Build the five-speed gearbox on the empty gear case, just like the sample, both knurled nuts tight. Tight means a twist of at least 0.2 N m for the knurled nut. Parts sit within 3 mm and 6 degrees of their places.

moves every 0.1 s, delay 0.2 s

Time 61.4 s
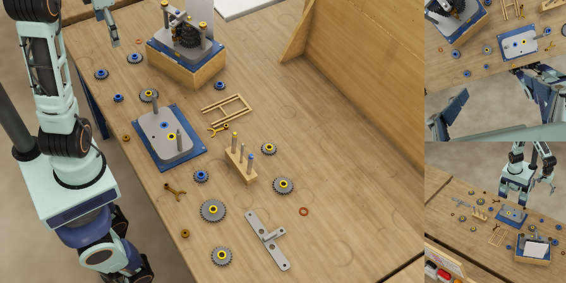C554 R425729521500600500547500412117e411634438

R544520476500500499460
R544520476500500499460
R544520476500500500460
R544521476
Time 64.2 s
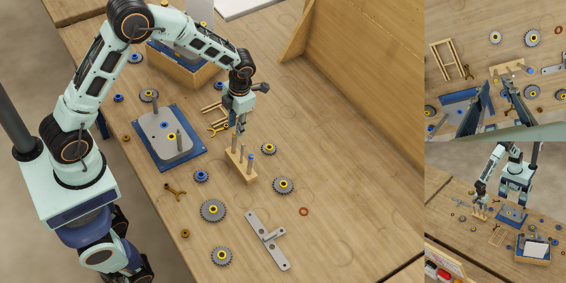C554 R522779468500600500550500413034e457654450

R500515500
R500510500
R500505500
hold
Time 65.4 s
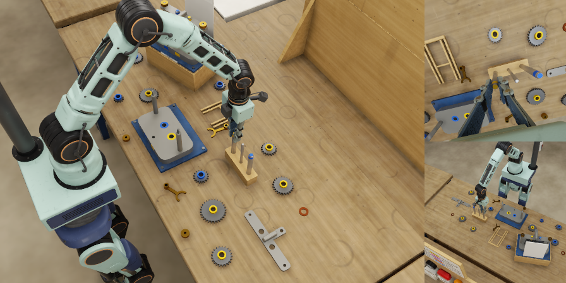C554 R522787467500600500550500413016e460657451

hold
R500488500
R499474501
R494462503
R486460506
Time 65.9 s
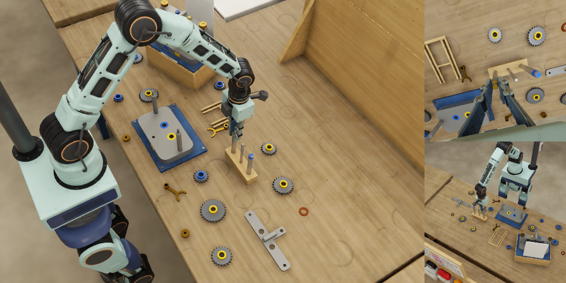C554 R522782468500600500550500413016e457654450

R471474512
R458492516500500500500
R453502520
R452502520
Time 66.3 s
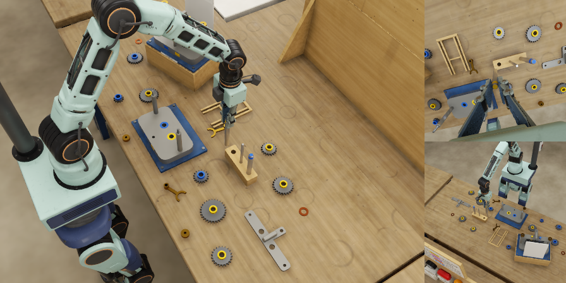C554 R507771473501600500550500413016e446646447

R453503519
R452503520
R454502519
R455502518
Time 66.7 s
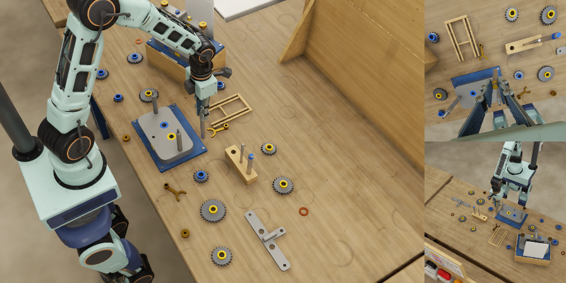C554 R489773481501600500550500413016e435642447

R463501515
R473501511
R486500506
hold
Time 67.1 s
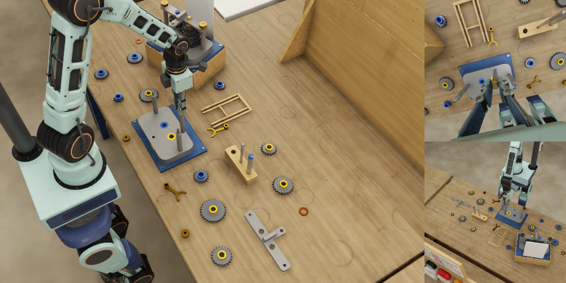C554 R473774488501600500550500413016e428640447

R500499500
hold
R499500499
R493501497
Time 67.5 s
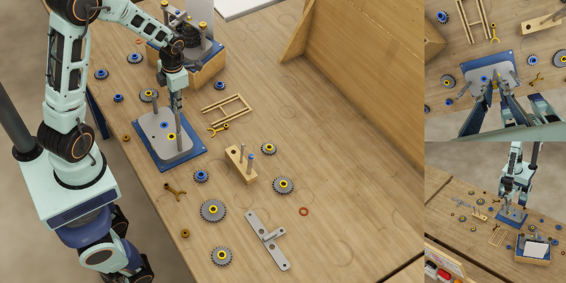C554 R472774488500600500550500413016e428639447

R486503494
R484503493
R486503494
R492505496
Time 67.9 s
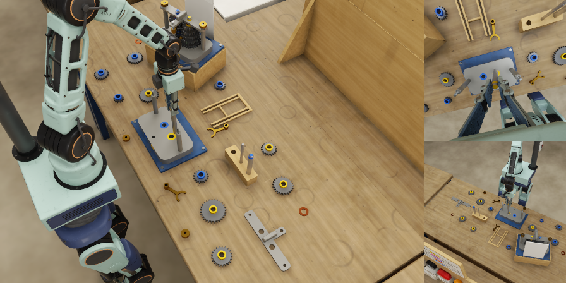C554 R467775486501600501550500413016e426638446

R497506499
R500507500
R500508500
R500510500
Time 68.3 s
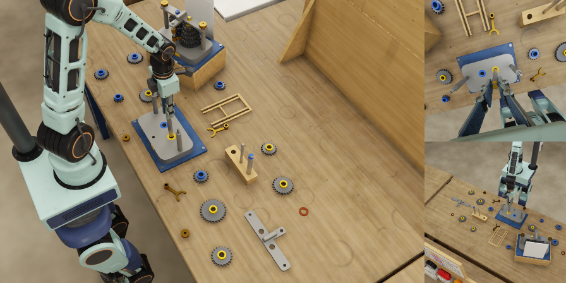C554 R465778485500600500550500413016e426639447

R500512500
R500513500
R500512500
R500507500
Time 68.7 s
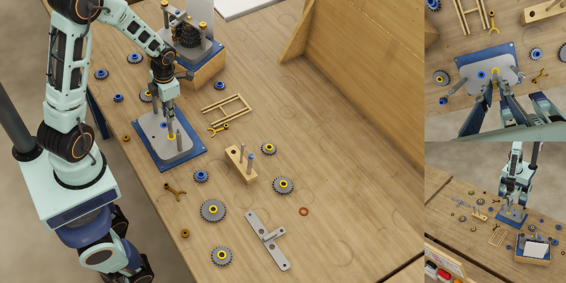C554 R465784485500600500550500413016e429641450

hold
hold
R500501500500500500512
hold
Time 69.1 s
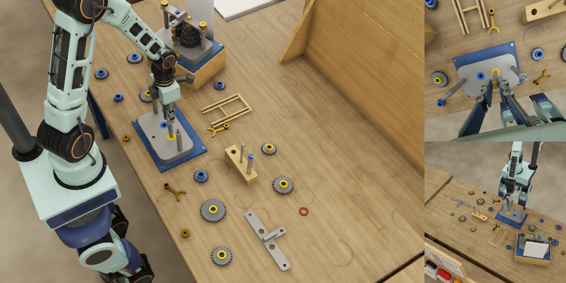C554 R465785485500600501550500413016e430642451

hold
hold
hold
hold
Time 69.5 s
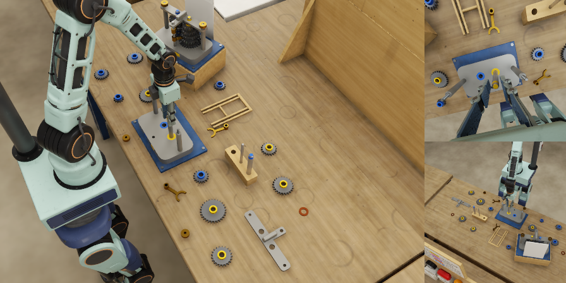C554 R465785485500600500550500413028e430642452

R500488500500500500506
R502476498
R513473492
R527479485
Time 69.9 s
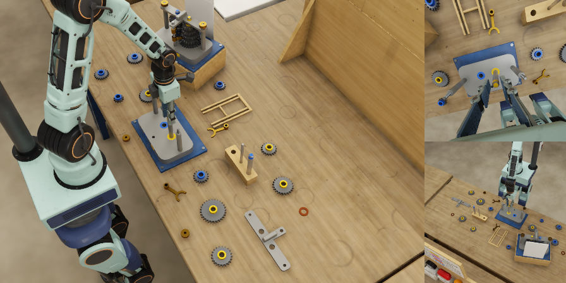C554 R466780485500600501550500413034e427640448

R537489480
R542497476
R543501475
R544501476e520507504
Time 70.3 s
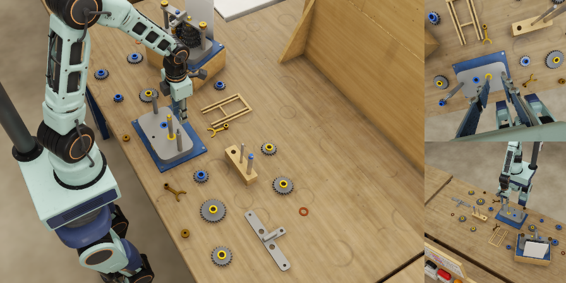C554 R480774476500600501550500413034e431639443

R543501476
R544501476
R544501475
R544500475
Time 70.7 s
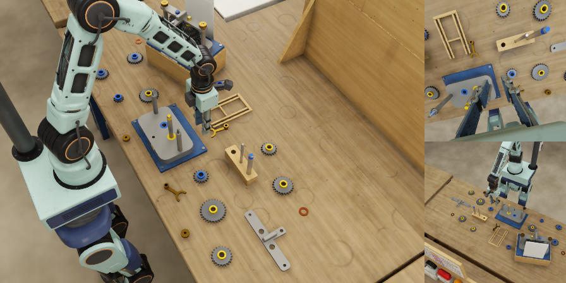C554 R499775466500600500550500413034e441643444

R543501476
R544501475
R543501476
R541501477
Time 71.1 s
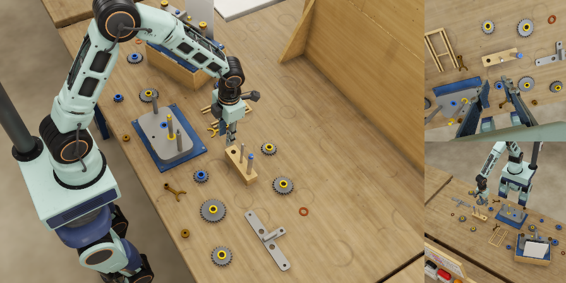C554 R519775455500600500550500413034e453648443

R534501481
R524500487
R512500493
hold
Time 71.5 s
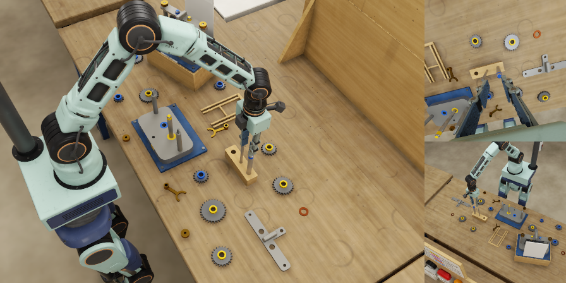C554 R533775447500600500550500413034e462654440

hold
hold
R500507500
R500515499
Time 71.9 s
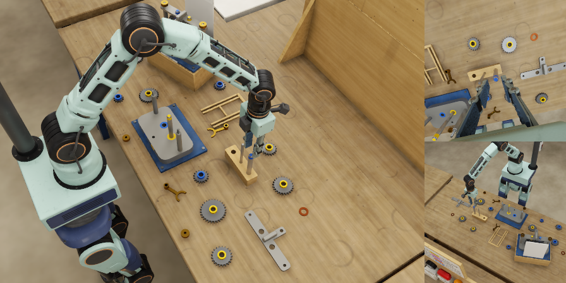C554 R534775446500600500550500413034e463654440

R500519499
R500518499
R499516500
R499514500
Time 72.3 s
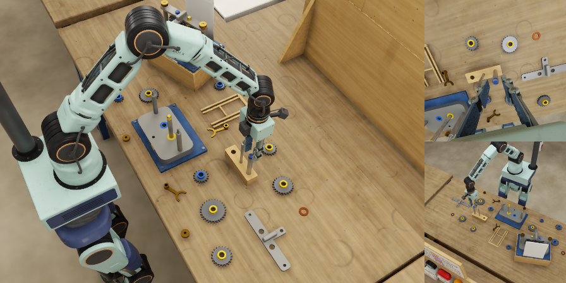C554 R534782446500600500550500413034e466657441

R500509500
R500505499
R500502499
R500501500
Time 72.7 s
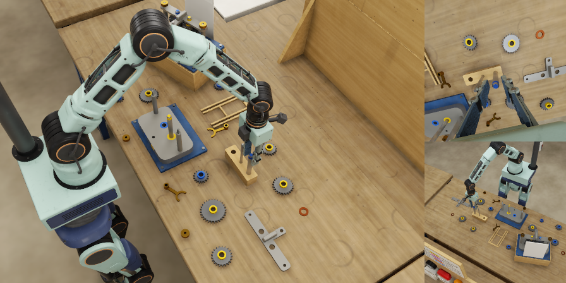C554 R534787446500600500550500413034e468659441

hold
R500500500500500500466
hold
hold
hold
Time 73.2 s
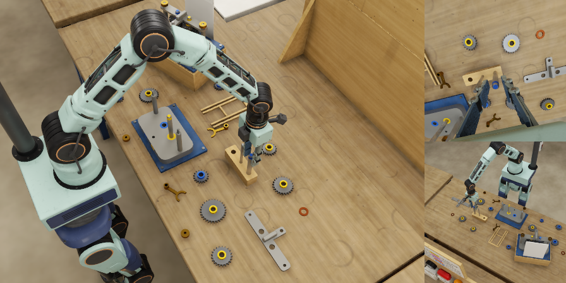C554 R534787446500600500550500413032e468659441

hold
hold
hold
hold
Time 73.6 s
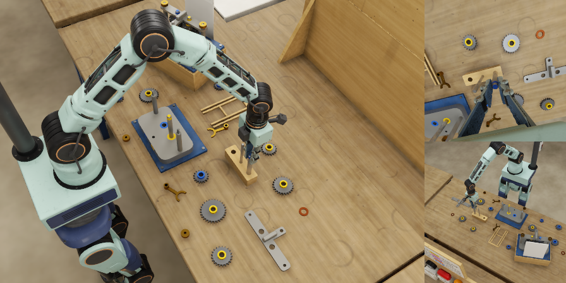C554 R534787445500600500550500413016e468659441

R500487500
R500473500
R499458501
R497451502
R494447506
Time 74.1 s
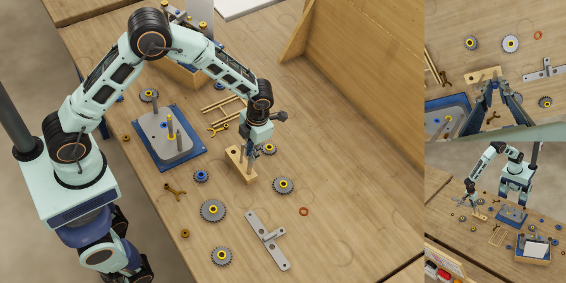C554 R534779445500600500550500413016e463655440

R490449509
R486451512
R481457515
R473474522
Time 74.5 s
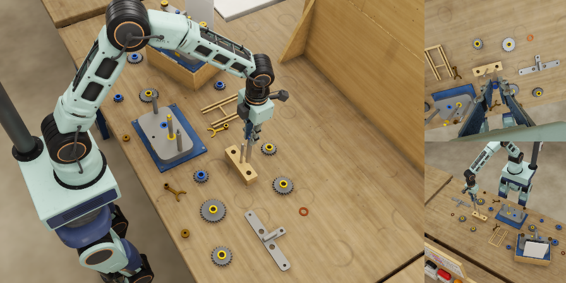C554 R531757448501600500550500413016e451646438

R465493528
R462507531
R461514531
R462517531
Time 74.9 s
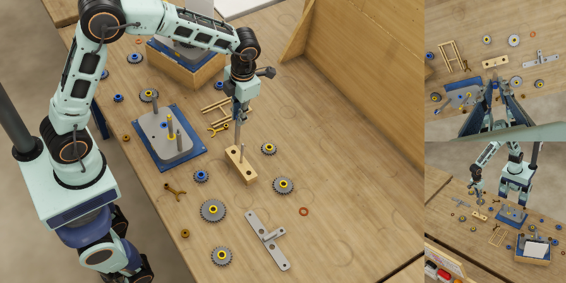C554 R518749458501600500550499413016e440640437

R462517531
R462517531
R462516530
R462517531
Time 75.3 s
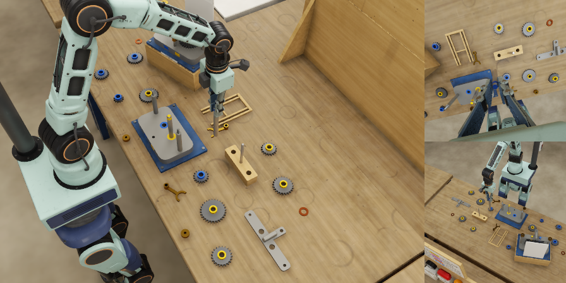C554 R501757472501600500550499413016e434639440

R462518531
R462518531
R462517530e490503516
R463516529
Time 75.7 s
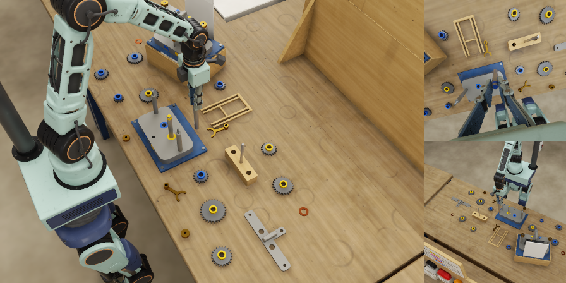C554 R485765486501600500550500413016e430639444

R463516529
R471513523
R479509517
R489504509
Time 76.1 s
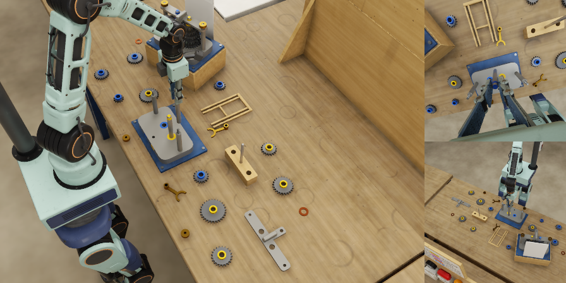C554 R469772498500600500550500413016e427641452

hold
R500499500
R500499500500501500500
R500499500
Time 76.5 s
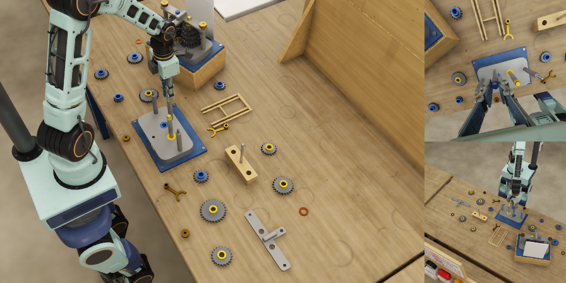C554 R465774501500600501550500413016e426641453

hold
hold
hold
R493501496
R486503493
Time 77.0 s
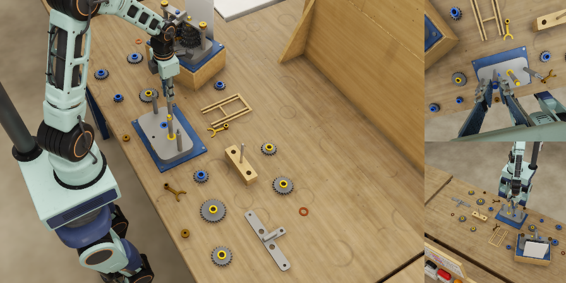C554 R465774502500600500549500413016e426641453

R483503492
R486503493
R493504496
R498506498
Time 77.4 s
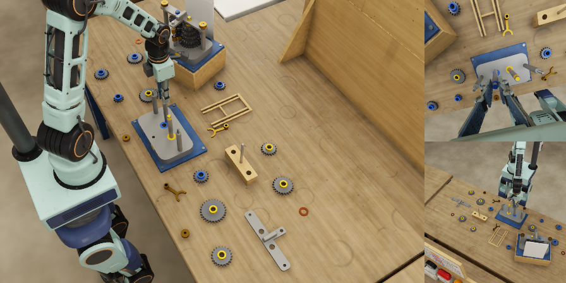C554 R459775499500600501549500413016e424640451

R500507500
R500508500
R500510500
R500512500
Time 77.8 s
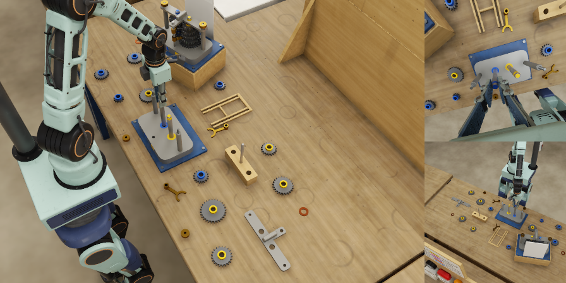C554 R458778498500600500549500413016e425641453

R500513500
R500512500
R499507500
hold
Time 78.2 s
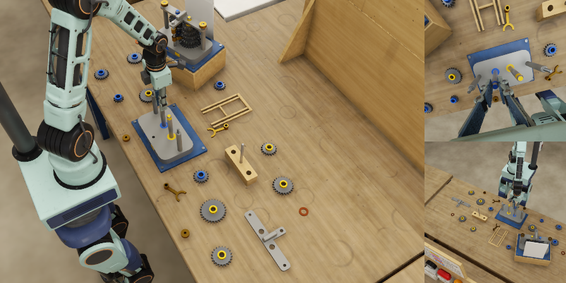C554 R458784498500600500549500413016e427643457

hold
R500501500500500500512
hold
hold
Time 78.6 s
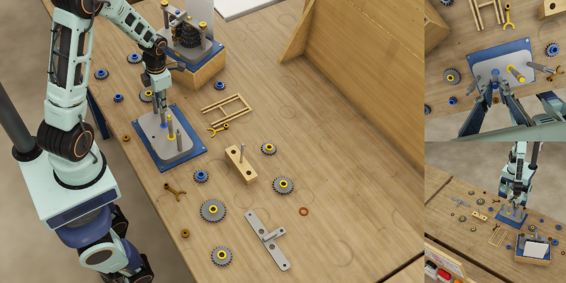C554 R458785498501600500549500413016e427643457

hold
hold
hold
R501488499
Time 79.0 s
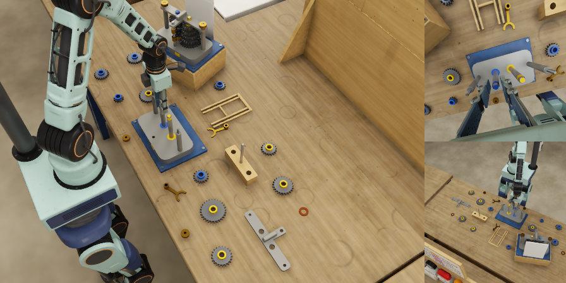C554 R458785498500600500549500413028e427644457

R504476498
R516474491
R529482482
R539490477
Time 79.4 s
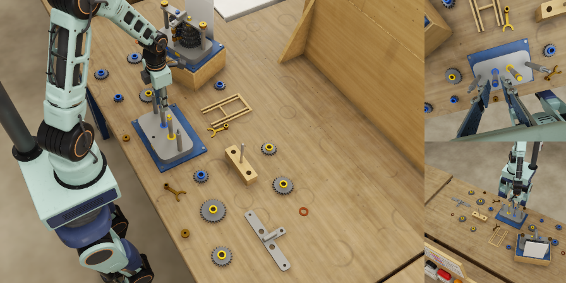C554 R459779497501600501549500413028e426641452

R543497475
R543501475
R544501475
R543501475
